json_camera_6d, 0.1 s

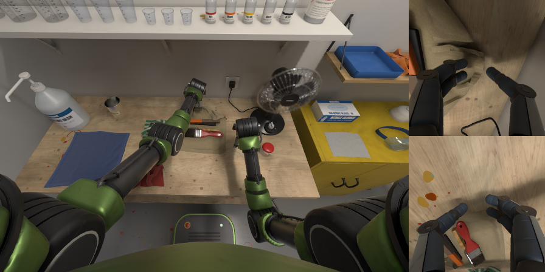R 175 27 806, 0 52 85, -25 83 -51, 29, tips 0 -24 146, 12 22 147, -12 23 146. L -34 -199 991, 0 45 89, 0 -89 45, 30, tips 0 24 146, 12 -23 146, -12 -23 147. Base. Head 0 58. Camera 1677, 0 -53 -85
{"right": {"position": [0.175, 0.027, 0.806], "rotation": [0.968, 0.214, -0.129, -0.250, 0.826, -0.506], "gripper": 0.029, "thumb": [0.000, -0.024, 0.146], "index": [0.012, 0.022, 0.147], "middle": [-0.012, 0.023, 0.146]}, "left": {"position": [-0.034, -0.199, 0.991], "rotation": [-1.000, 0.001, 0.004, 0.001, -0.893, 0.451], "gripper": 0.030, "thumb": [0.000, 0.024, 0.146], "index": [0.012, -0.023, 0.146], "middle": [-0.012, -0.023, 0.147]}, "base": [0.000, 0.000, 0.000], "head": [0.001, 1.013]}

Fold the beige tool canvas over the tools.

{"right": {"position": [0.175, 0.027, 0.806], "rotation": [0.968, 0.213, -0.130, -0.250, 0.826, -0.506], "gripper": 0.030, "thumb": [0.000, -0.024, 0.146], "index": [0.012, 0.023, 0.146], "middle": [-0.012, 0.023, 0.146]}, "left": {"position": [-0.034, -0.201, 0.980], "rotation": [-0.999, 0.041, -0.031, -0.050, -0.906, 0.419], "gripper": 0.030, "thumb": [0.000, 0.025, 0.146], "index": [0.012, -0.023, 0.147], "middle": [-0.012, -0.023, 0.147]}, "base": [0.000, 0.000, 0.000], "head": [0.000, 1.013]}
